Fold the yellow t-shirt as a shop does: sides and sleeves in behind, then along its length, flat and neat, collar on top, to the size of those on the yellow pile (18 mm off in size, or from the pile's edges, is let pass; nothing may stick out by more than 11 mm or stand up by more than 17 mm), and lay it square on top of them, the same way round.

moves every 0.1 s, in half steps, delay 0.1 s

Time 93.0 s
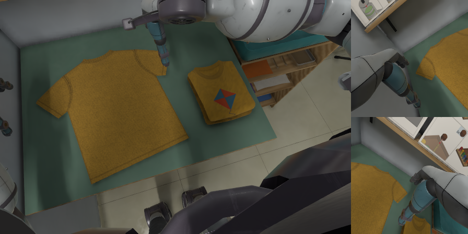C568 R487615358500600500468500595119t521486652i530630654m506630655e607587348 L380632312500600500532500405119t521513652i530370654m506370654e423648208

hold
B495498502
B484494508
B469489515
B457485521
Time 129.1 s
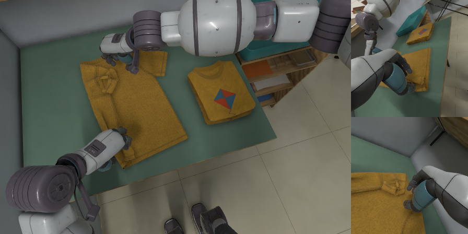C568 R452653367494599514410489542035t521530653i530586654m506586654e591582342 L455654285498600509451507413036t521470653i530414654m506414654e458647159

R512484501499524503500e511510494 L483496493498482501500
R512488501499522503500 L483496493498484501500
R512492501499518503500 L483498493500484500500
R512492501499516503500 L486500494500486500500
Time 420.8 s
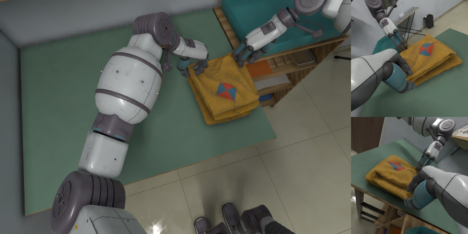C568 R569658375492600498404491472022t521537653i530580655m506579654e686579326 L514659362502600501406503465021t521463653i529422654m506421654e455616251

R502482504i500499500 L495482496i500499501
R502482504i500501500 L498480496i500497501
R502482504 L500480496
R501482506 L497480495
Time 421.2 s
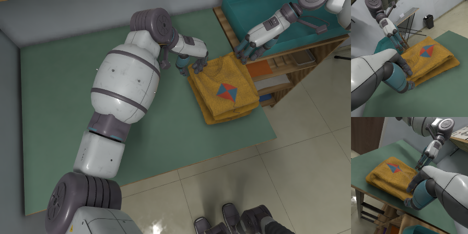C568 R570654376492600498404491472022t521537653i530579655m506579654e687577327 L513654361502600501406502465021t521463653i529421654m506421654e453614250

R501480506 L497480495498500501500
R500482504e498486505 L499480494
R499488503
hold
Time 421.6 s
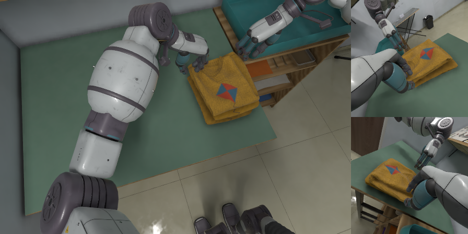C568 R570649377492600498404491472022t521537653i530579655m506579654e687574327 L513650360502600501406502465022t521463653i529421654m506421654e452613250

hold
hold
hold
Rt500501500
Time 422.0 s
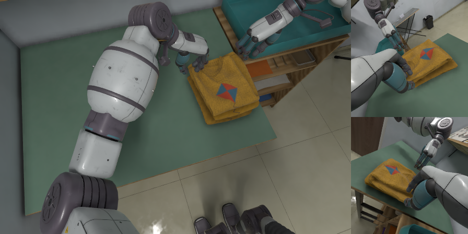C568 R570650377492600498404491472022t521537653i530579655m506579654e687574327 L513650360502600500406502465022t521463653i529421654m506421654e452613250

R496502497t500502500i500499500 L500500500
R490502494t500506499i500496499m500498500
R485504492t500501500i500499500m501500500
R485506492m500499500
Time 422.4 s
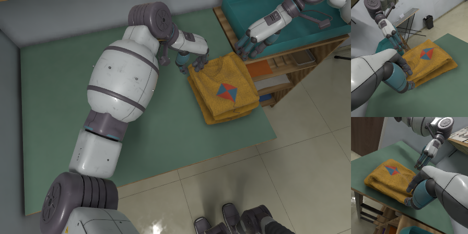C568 R568650376492600498404491472017t521540653i530577654m506578654e687575327 L513650360502600500406502465022t521463653i529421654m506421654e452613250

R485506492
R482508492
R481510490t500499500
R484512491
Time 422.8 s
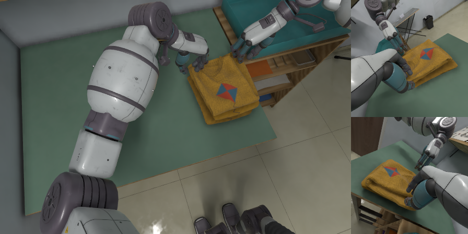C568 R564652374492600498404491472019t521539653i530578655m506578654e684577328 L513650360502600500406502465022t521463653i529421654m506421654e452613250

R485512492
R485512492
R485514492
R486516491
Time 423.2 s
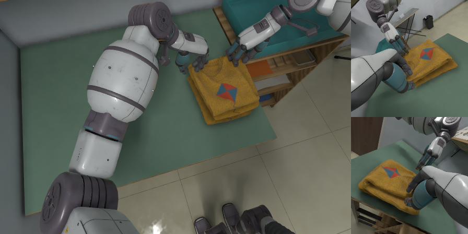C568 R561655372492600498404491472019t521538653i530578655m506578654e682579329 L513650360502600500406502465022t521463653i529421654m506421654e452613250

R489518492
R491518496
R495518498
R497516499
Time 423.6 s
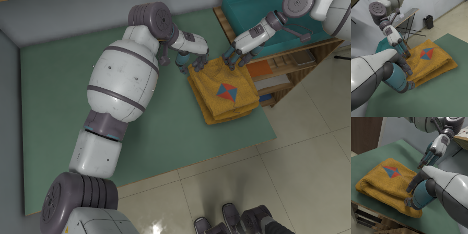C568 R559659371492600498404491472019t521538653i530578655m506578654e680581329 L513650360502600500406502465022t521463653i529421654m506421654e452613250

R500514500
R500512500e497500504
R500508500
hold
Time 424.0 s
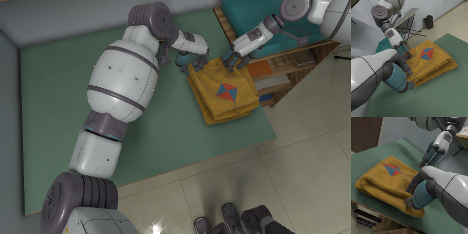C568 R559662371492600498404491472019t521538653i530578655m506578654e680581329 L513650360502600500406502465022t521463653i529421654m506421654e452613250

hold
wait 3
Rt500501500i500499500
Rt500504500i500496500m500496500
Rt500505500i500495500m500495500
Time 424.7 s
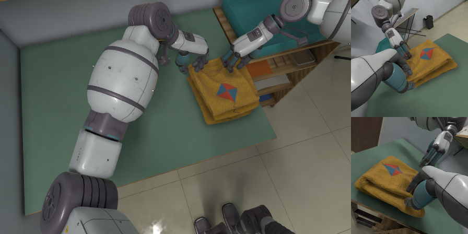C568 R559662371492600498404491472018t521539653i530578655m506578654e680581329 L513650360502600500406502465022t521463653i529421654m506421654e452613250

Rt500505500i500495500m500495500
Rt500505500i500495500m500495500
Rt500504500i500495500m500495500
Rt500505500i500494500m500495500
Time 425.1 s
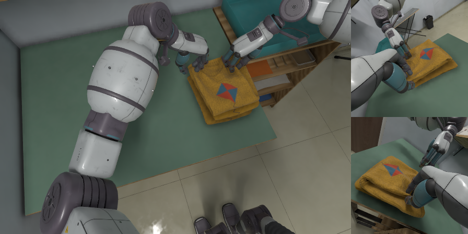C568 R559662371492600498404491472008t521544653i530572655m506572654e680581329 L513650360502600500406502465022t521463653i529421654m506421654e452613250

Rt500505500i500494500m500495500
Rt500505500i500493500m500494500
Rt500507500i500492499m500494500
Rt500508499m500493499
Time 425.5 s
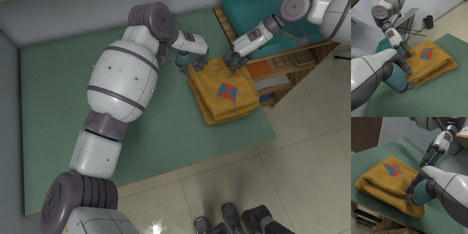C568 R558662371492600498404491472000t521546654i530567656m505566655e680581329 L513650360502600500406502465022t521463653i529421654m506421654e452613250

R500502500t501512497i500490497m501496498
Rt502523492i499484494m501492496
Rt504532487i499479491m501490494
Rt504533487i498478491
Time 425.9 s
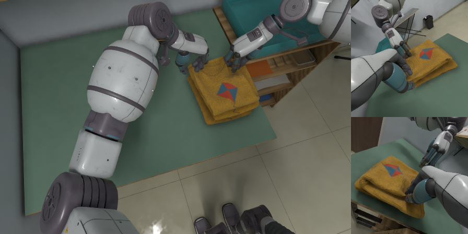C568 R558662371492600498404491472000t521547655i530565656m506563655e680581329 L513650360502600500406502465022t521463653i529421654m506421654e452613250

R500500500
hold
R497500499
Ri496481492
